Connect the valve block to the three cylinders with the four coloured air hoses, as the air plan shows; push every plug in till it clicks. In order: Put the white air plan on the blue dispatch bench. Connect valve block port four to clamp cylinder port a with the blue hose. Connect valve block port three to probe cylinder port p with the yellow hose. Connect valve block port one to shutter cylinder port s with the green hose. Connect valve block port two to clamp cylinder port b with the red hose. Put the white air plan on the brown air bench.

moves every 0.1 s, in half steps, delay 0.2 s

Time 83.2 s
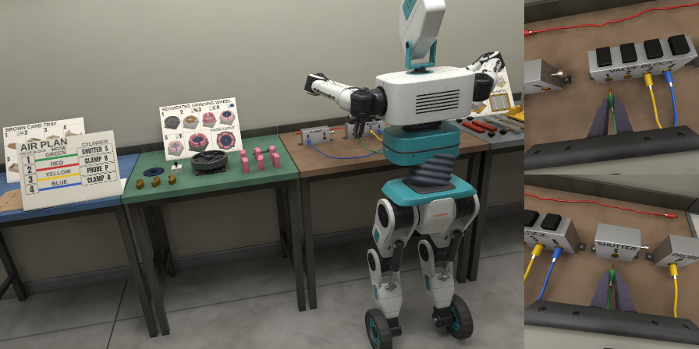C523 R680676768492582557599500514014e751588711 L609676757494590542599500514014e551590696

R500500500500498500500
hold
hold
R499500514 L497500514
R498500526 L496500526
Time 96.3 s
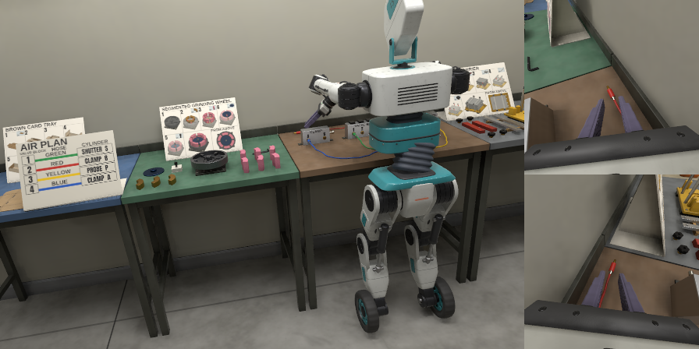C523 R709673838565570529533509406032e706600760 L545673814431570519518491598034e560599739

R537520510 L462520506
R526522508 L476522504500502500500
R514522505 L486524503
R508520502 L490520501
R504514502 L496514502
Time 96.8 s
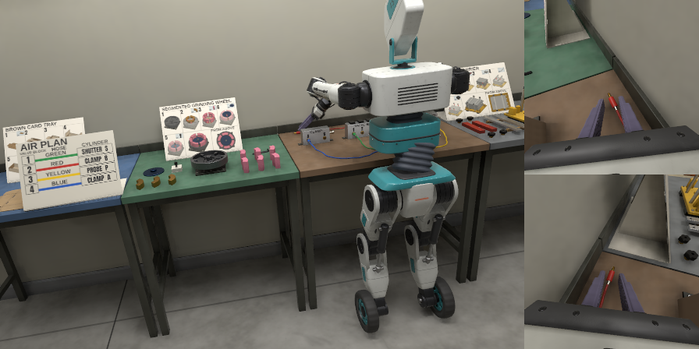C523 R718677841564570530534509406032e710603760 L536677815431570519518491598034e557602738

R502510502 L500510500
L500504500
hold
R500502500500500500468 L500500502500500500466
hold
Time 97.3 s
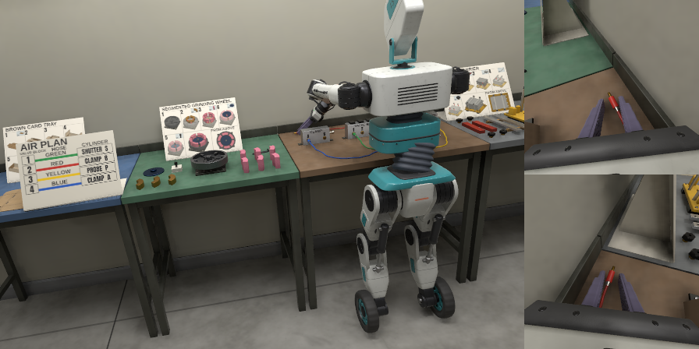C523 R719680842565570530534509406032e709606760 L535681815431570519518491598034e557604738

L502500500
hold
hold
hold
hold
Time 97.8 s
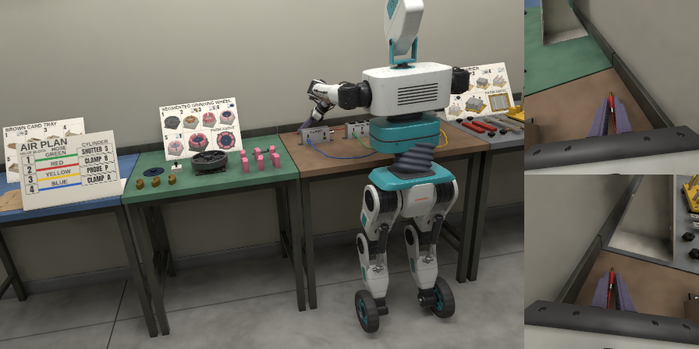C523 R719681841565570530534509406014e709606760 L535681815431570519518491598014e557604738

hold
R500488500 L500488500
R500472500 L500472498
R502448494 L499448492
R505428486 L499428486
R507416476 L500414476
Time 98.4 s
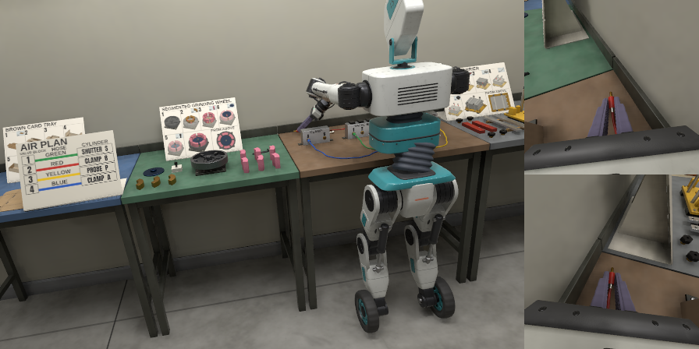C523 R719677841565570530534509406014e710604760 L535677815431570519519491598014e556602737

R510410469 L500410468
R509412458 L501412458e464436474
R509418450e548440477 L503418450498498500500e466438470
R512426445e546446475 L506426444
R512434445e542456475 L506436442
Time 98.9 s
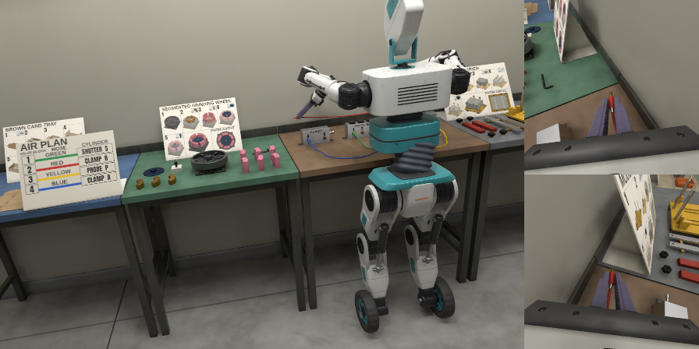C523 R721653833564570531534510407014e722589757 L536653807432570520519491598014e546586732

R507454456 L503454456
R506472472 L502472472
R503488488
R502498498 L500498498
hold
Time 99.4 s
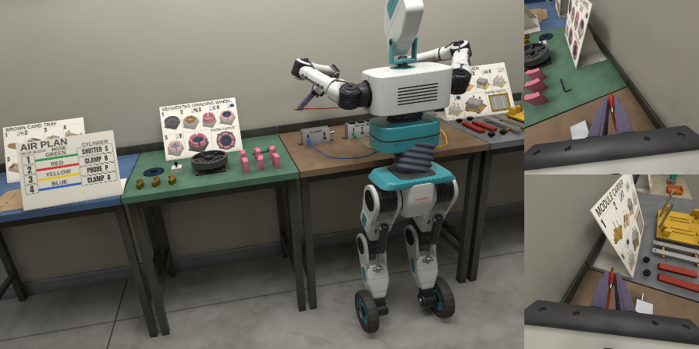C523 R723640822564570530534509406014e733578751 L537640796432571519518491598014e539576725

hold
hold
hold
R500500500 B494500500
B482500500
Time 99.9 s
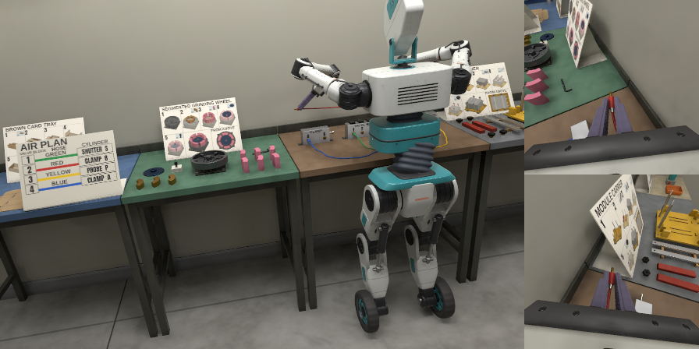C523 R723640822565570530534509406014e733578751 L537640796432571519518491598014e539576725

B467500501
B455500501
B447500501
B443500501
B445500501
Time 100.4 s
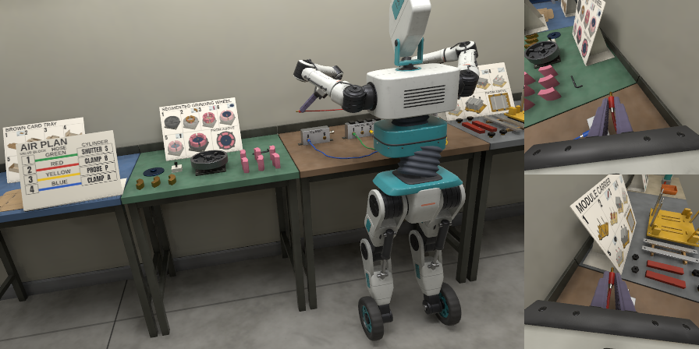C523 R725640806565570530534509406014e734578738 L539640780432571519518492598014e541576712

B451500501
B462500500
B475500500
hold
hold
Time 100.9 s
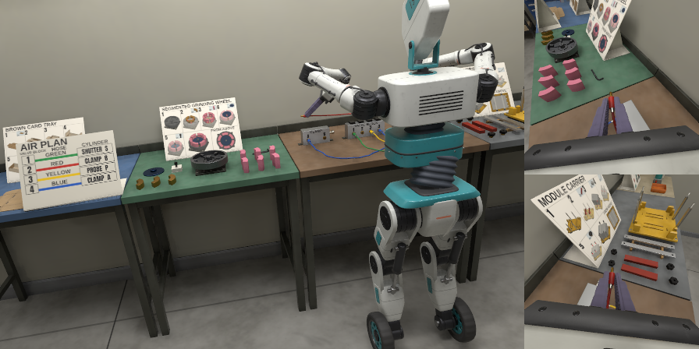C523 R729640780564570530534509406014e739578711 L543640753432570519518491598014e545576684

L498504504
hold
hold
hold
hold
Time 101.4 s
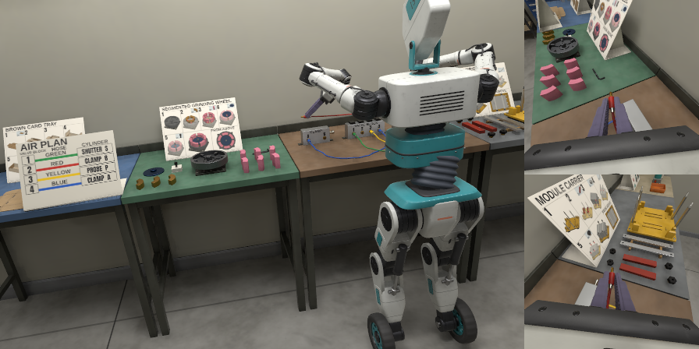C523 R729640780564570530534509406014e739578709 L543640753432571518518491598014e545576682

R500500500 L500500500
hold
hold
hold
R494500494498496500500 L502500496500504500500
R489500485498490498500 L503500490498508500500
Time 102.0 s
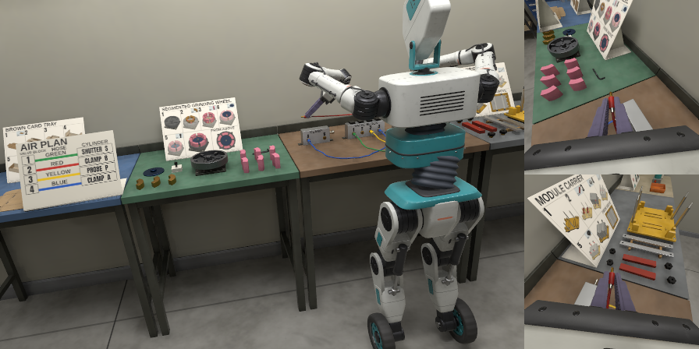C523 R729640780564570530534509406014e739578709 L543640752432571518518491598014e545576682

R478498472496480498500 L505500482496514502500
R469500460494472498500 L510500475494520504500
R463500453492470495500 L514500467494524504500
R457500451492468495500 L516500465494526502500
R445502452492466497500 L516502465494528502500
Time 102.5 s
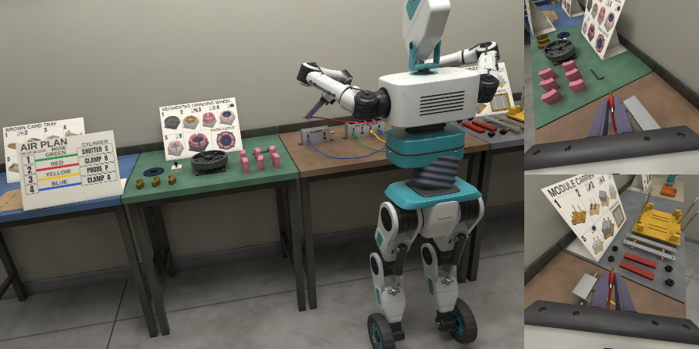C523 R724640774561570537548506412014e743577706 L545640749433570524528494596014e542574678

R433506453494468498500 L518504465494530502500
R419508456496468498500e477488508 L522506469496530502500
R409510456498468500500e469486512 L524508472496528500500
R405510455500468500500 L524508472498528500500
R405510455500468502500 L526510470500530500500
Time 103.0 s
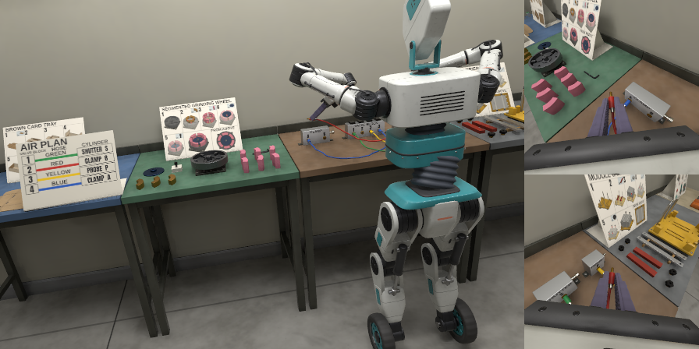C523 R707641761549570552573500431014e744574705 L550641739440570538553499585014e533573669

R405510455498468502500 L526512472500530500500
R403512457498468500500e447494518 L526510474498528500500e478502468
R404514461500468500500e439494518 L528512478498528500500e480502471
R404516467500470502500e441500516 L527516482500530500500e478510470
R405526484498472502500e441512518 L526524494500530500500
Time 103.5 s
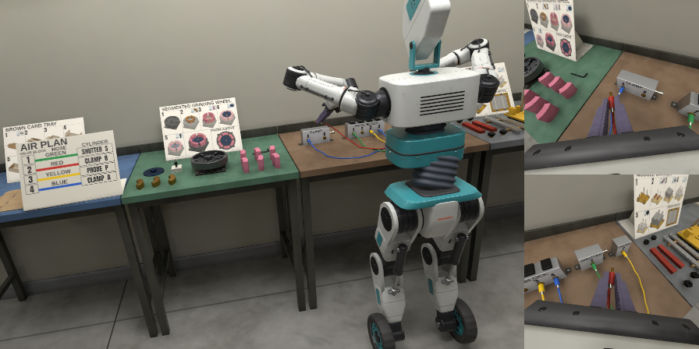C523 R681644749531570564590499457014e731572710 L557643732453570553575500567014e526574661

R404534501498472500500e441520518 L526532508500530500500
R405540516500472500500e441522514 L522544526500530498500
R404544522500472502500e447528512 L522550538500530498500
R404544524500474502500e449530511 L519554545500530500500e490542503
R406544526500474502500e447530508 L519554549500530500500e492546503
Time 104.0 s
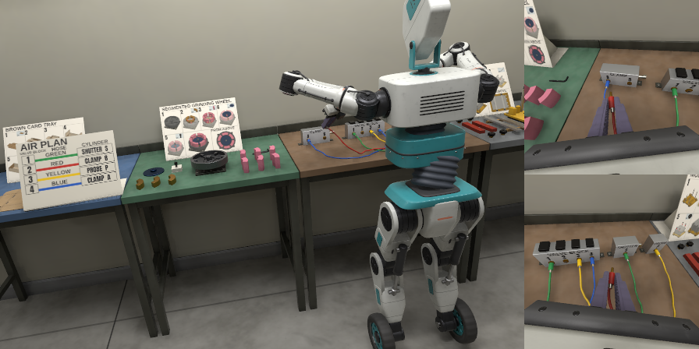C523 R652653747512571570599499485014e710577715 L565653733471570565592500540014e522580656

R406544526500474502500e452532505 L515554547500526498500
R414544526500476502500e456534503 L513550545500522498500
R436544528502482502500 L507546541500514500500e501534514
R458544533502488502500 L502540534500508500500e503536514
R476544534500492500500 L498536530e505524514
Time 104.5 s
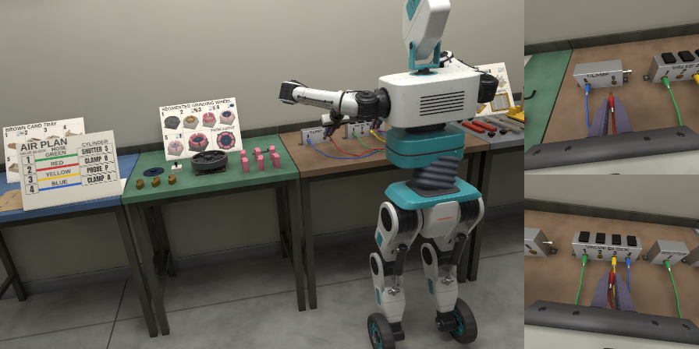C523 R629664753497571570600499506014e698584716 L569666744487571569598500519014e521588658

R484538533500494500500 L498530528502502500500e511516519
R490528525 L499520518502502500500
R495518514500498502500 L499512510
R498506506 L500506504
hold
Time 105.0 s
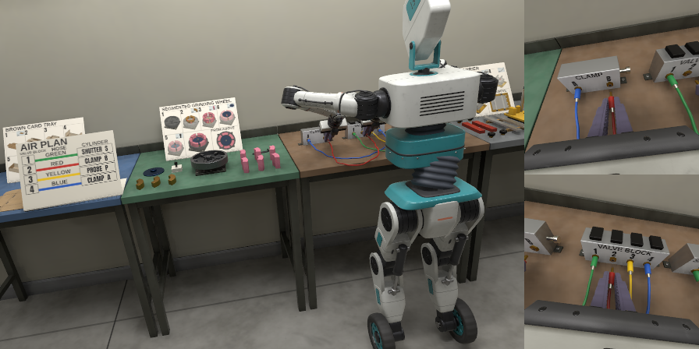C523 R621675761491571570599500513014e694593717 L569675752490570570599500514014e523594663

L500500500
R500500500
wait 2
L500500502
R500500502
hold
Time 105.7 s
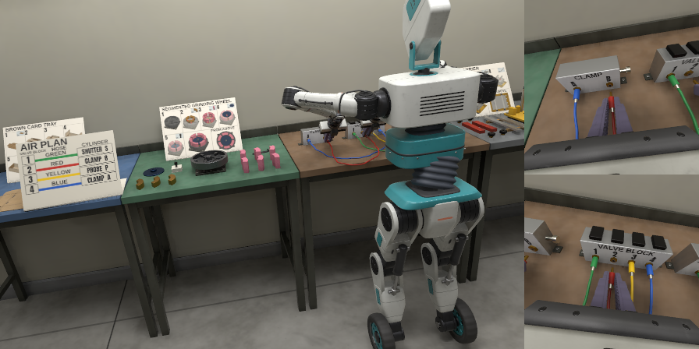C523 R621676762490571570599500513014e694593717 L569676753490570570599500514014e523595663

hold
hold
R497500514 L497500514
R496500528 L496500526
R496500530 L498500528
R498500524 L496498524
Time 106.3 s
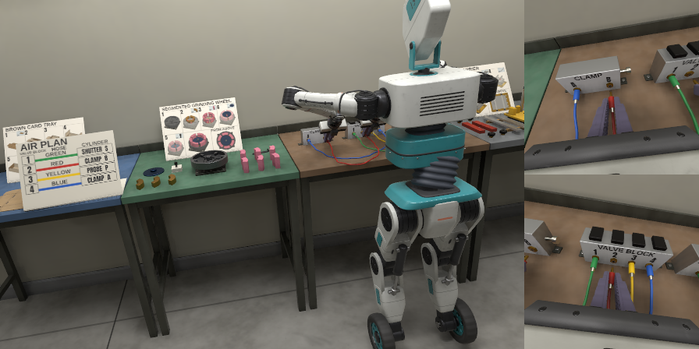C523 R620676764491571570599500513014e694594717 L568676755490570570599500514014e524595664

R497500516502498500500 L497498516
R497498514 L499500510
L499500508
R500500506500500500500
hold
